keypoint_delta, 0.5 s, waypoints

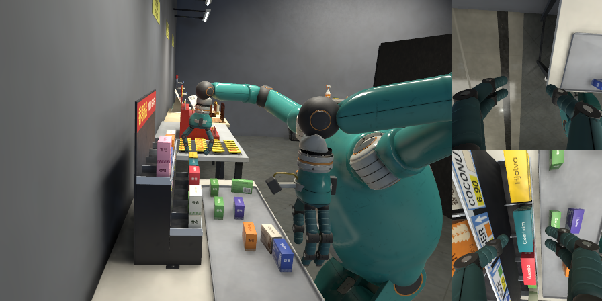R -97 311 1403, -9 100 -1, 99 9 7, 60, tips 0 -39 146, 12 38 147, -12 38 147. L 163 301 600, 0 100 0, -11 0 99, 62, tips 0 40 145, 12 -39 146, -12 -39 146. Base. Camera 1293, 1 21 98, 100 -6 0

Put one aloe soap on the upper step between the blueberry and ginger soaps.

R562530579517506546511496463t500499500i500501500m500501500 L500500500501500496500500505t500499501i500501500m500501500
